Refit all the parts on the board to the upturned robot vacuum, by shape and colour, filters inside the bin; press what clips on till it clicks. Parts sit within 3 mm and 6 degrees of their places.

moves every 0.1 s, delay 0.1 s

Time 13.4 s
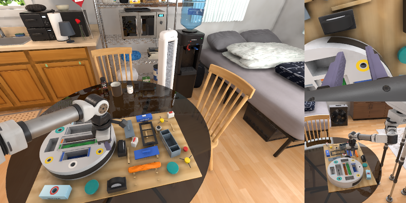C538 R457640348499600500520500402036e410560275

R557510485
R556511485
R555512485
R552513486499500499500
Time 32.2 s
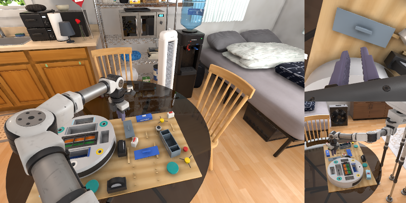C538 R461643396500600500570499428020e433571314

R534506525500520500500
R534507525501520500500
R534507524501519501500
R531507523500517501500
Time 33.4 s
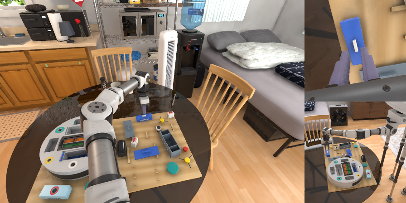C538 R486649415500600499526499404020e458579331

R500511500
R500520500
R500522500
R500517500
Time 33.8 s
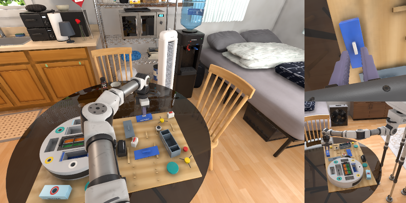C538 R486655415500600499526499404020e458582331

R500509500
hold
hold
R500500500500500500480
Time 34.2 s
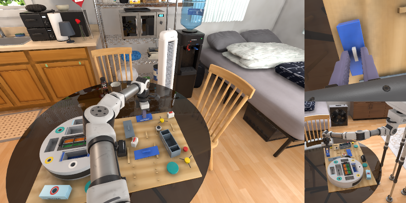C538 R486657415500600499526499404020e458583331

hold
hold
hold
hold
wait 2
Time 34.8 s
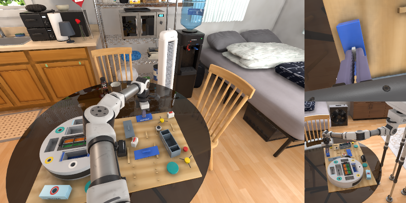C538 R486657415500600499526499404005e458583331

hold
R498490499
R495480496
R488470488
R479466479
R470468470500501500500
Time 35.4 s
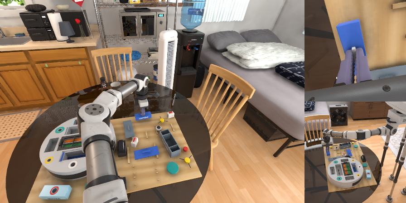C538 R483649412500600499526500404005e450577327

R465473465
R462478462
R460482460499501500500
R459486459
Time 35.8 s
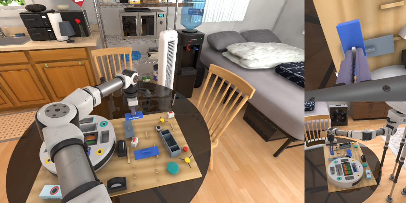C538 R469639397499600500525500403005e432568313

R459488459500502500500
R459489459
R459490459
R459492459499501499500
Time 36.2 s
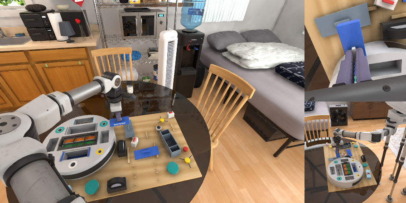C538 R452634380499600500523500403005e419564295

R458494459e478490453
R458496458500501500500
R459497458500501500500
R459500459
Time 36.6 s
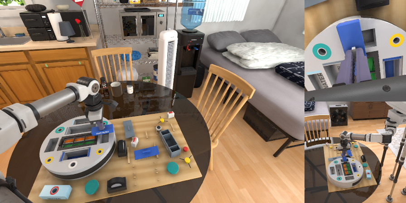C538 R435632363500600500522500402005e410560275

R459503460499501500500
R462509463
R468513468500501501500
R477515477500501500500
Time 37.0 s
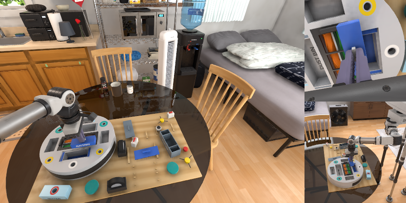C538 R419634347500600499521499402005e406562258

R485513485
R493508493
hold
hold
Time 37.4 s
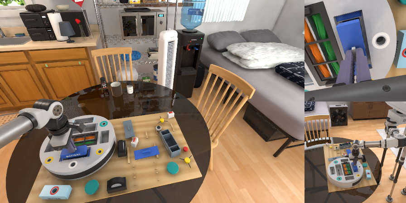C538 R414639342500600499520499402005e405564254

hold
R500502500
R501504499
R501507499
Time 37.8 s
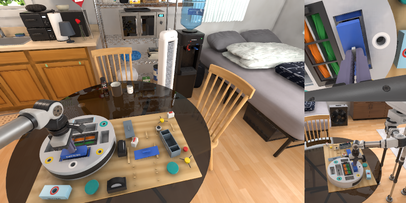C538 R414640342500600499520499402005e405564254

R500508500
R500509500
R500510500
R500511500
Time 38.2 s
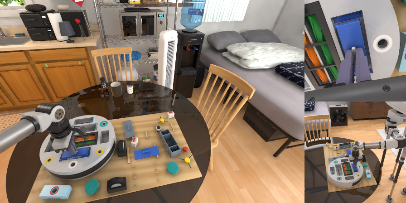C538 R414644342500600500520499402005e405566255

R500512500
R500514500
R500515500
R500516499
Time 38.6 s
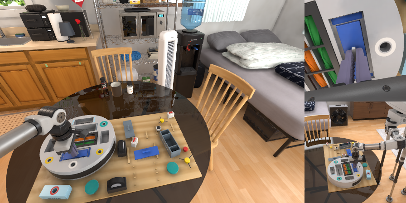C538 R413647342500600500520500402005e404568255

R500516499
R501516499
R501516500
R500517500
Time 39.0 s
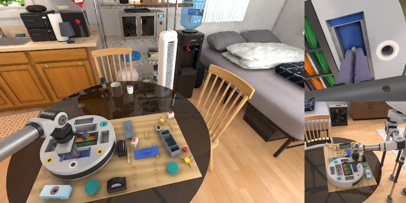C538 R413650343500600500520500402005e404570256

hold
hold
R500509499
R500502500499500500510
R501500500499500500508
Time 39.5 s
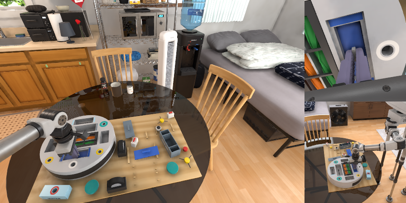C538 R414649342500600499520499402005e404569255

hold
hold
hold
hold
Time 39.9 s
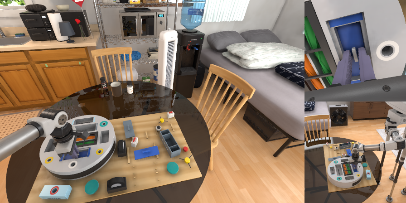C538 R414649342500600499520499402013e404569255

hold
hold
R500490500
R502479500
R507472501
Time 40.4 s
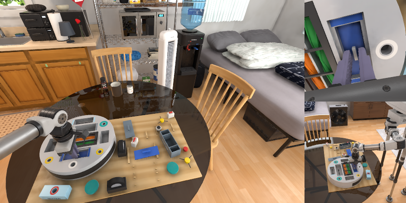C538 R414644342500600499520499402013e405567255

R514472502500500500509
R526477504500500499500
R537484506
R547492508500500498500
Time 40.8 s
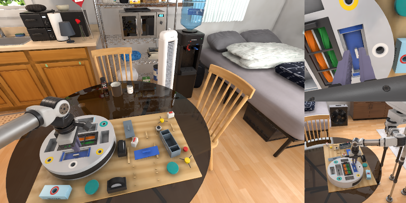C538 R424636343501600499520499402014e406561257

R552499508
R554505508501500498500
R553508508
R553511508500499498500
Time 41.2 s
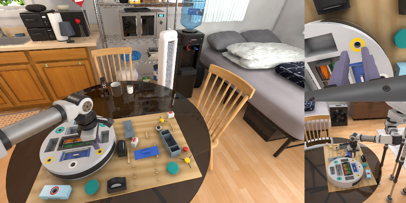C538 R448637347502600500520500402022e408560266

R553513508500499498500
R552515508501500498500
R552516508501500498500
R552517508
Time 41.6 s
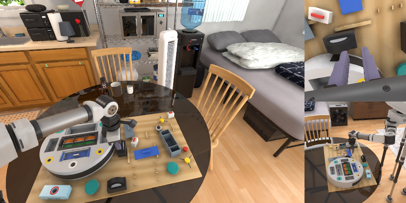C538 R467642350505600501521500402022e411563280

R551517508500500498500
R546516507
R540515506501500499500
R530513505501500499500
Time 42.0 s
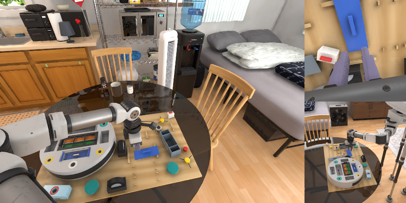C538 R486649353506600501521500402022e418566295

R519511503
R508506502
R503502500
hold
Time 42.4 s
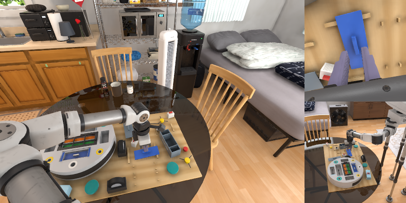C538 R491652354507600502521500402022e420568299

hold
R501511500500500499500
R502521500
R502524500499500499500
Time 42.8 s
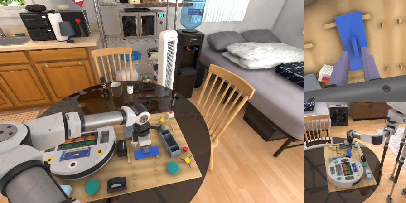C538 R492656354508600502521500402022e420571300

R501518500
R500510500
hold
R500500500
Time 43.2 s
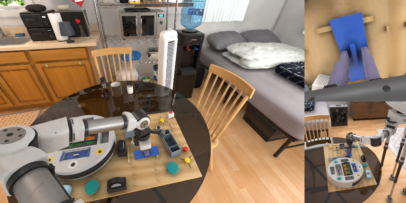C538 R492661354508600501521499402022e420574301

R500500500500500500478
hold
hold
hold
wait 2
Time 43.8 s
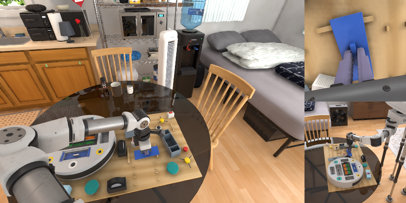C538 R492661354508600501521499402007e420574301

hold
hold
R499491500
R498481500
R493470499
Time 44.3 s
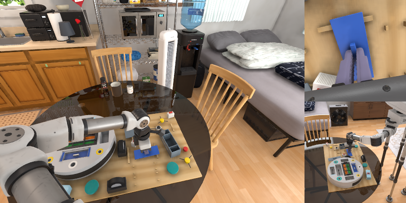C538 R492658354508600501521499402007e420572300

R487464498
R476462496500500501500
R466465495
R457473493499500501500
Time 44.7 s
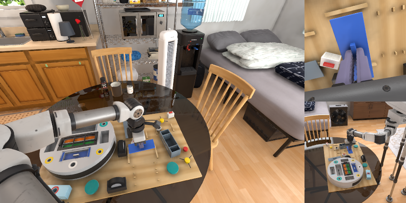C538 R483643352507600501521500402007e416563290

R451480493499500501500
R448487492499500502500
R446492492
R446497492500500502500
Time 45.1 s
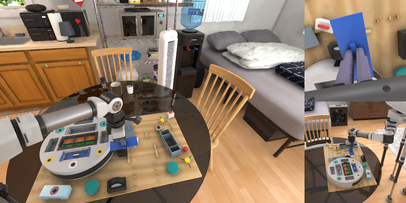C538 R462637349506600500521499402007e410560275

R445500492500500502500
R445503492
R446504492499501502500
R446506492
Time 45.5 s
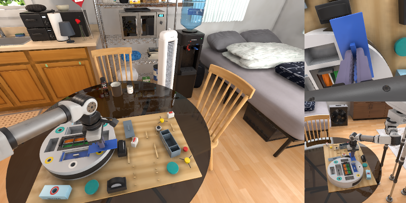C538 R437637345503600499520499402007e407562263

R447507492500500502500
R451508492500500502500
R458507493500500502500
R469507495
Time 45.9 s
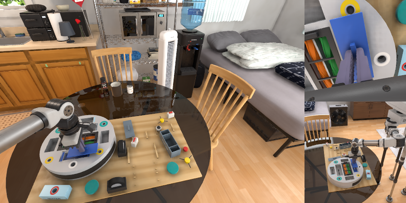C538 R419640343502600499520499402007e405564256

R479507497500500501500
R490505499
hold
R500500500
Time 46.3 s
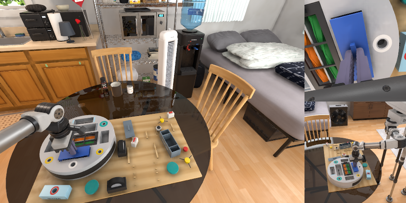C538 R414642342501600499520499402007e405566254

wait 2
R500502500
R501505500
R501508500
R501509500
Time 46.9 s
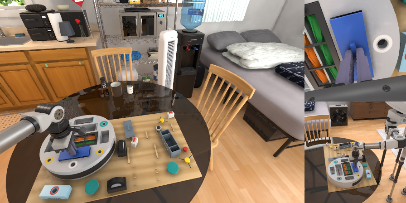C538 R414644342501600499520499402007e405566255

R500511500
R500512500
R500517500
R500521500
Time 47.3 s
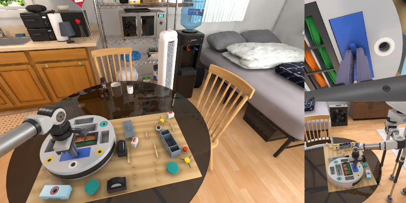C538 R413646342501600500520500402007e404568256

R500522499
hold
hold
R500511499
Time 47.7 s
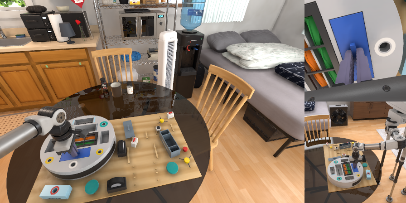C538 R413646343500600500520500402007e404568256

R500502499499500500510
R500500499
hold
hold
